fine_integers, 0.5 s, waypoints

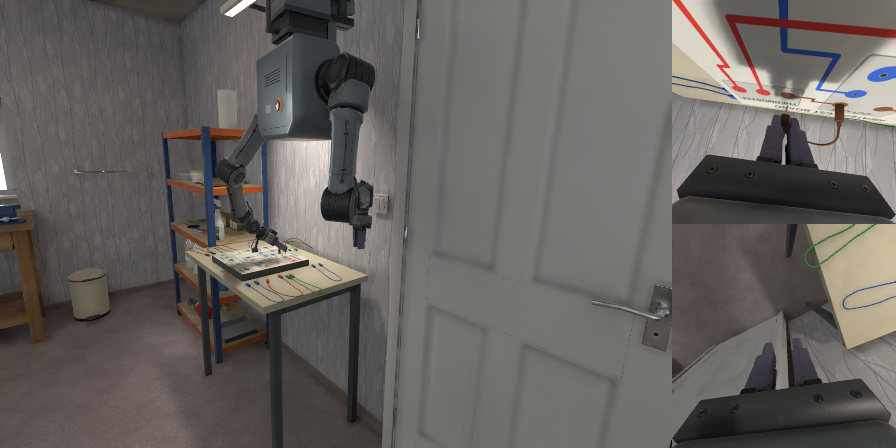R 247 -16 1011, 0 0 -100, 12 99 0, 25. L 141 494 887, 79 2 -61, -3 100 0, 11. Base. Camera -493 -1053 1355, 51 84 -20, 85 -52 2
24734,-1567,101139,-1952,-31344,37,2545,14136,49408,88742,-282,22316,147,1128,0,0,0

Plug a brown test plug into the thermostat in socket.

24725,-1555,101136,-1956,-31337,38,2545,14099,49379,88608,-290,22338,141,45,4,8,0
